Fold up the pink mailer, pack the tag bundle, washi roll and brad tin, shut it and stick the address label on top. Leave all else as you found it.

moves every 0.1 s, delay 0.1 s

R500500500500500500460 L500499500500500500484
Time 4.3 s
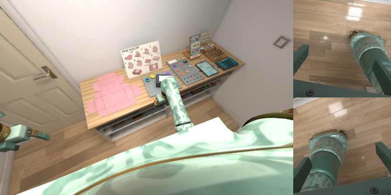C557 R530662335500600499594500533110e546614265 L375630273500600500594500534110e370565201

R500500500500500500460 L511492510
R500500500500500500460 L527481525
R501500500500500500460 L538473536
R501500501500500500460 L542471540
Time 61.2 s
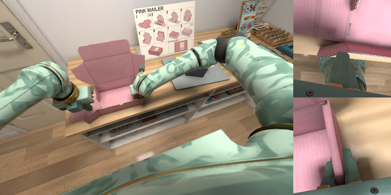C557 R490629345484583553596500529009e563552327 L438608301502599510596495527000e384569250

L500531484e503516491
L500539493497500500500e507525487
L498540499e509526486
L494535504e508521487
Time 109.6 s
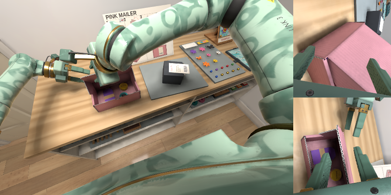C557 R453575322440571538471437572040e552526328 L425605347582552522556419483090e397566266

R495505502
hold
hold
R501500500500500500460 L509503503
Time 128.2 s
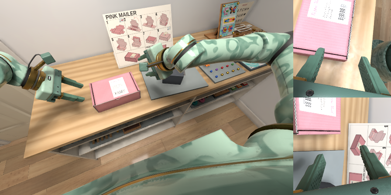C557 R498582341450566556456425549060e597547317 L432593313554581523535503406060e375565236

R501500501
hold
hold
hold
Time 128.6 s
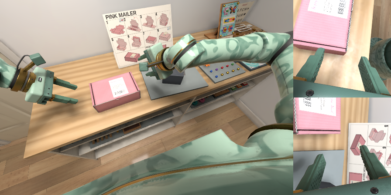C557 R498582341450566555456425549060e597547317 L429592311554581522535502406060e374564234

L500499500
hold
hold
hold
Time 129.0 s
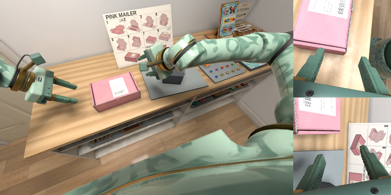C557 R498582341450566556456425549060e597547317 L429592311554581522535502406060e374564234

hold
hold
hold
hold
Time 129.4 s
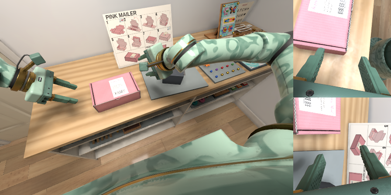C557 R498582341450566556456425549060e597547317 L429592311554581522535502406060e374564234

done
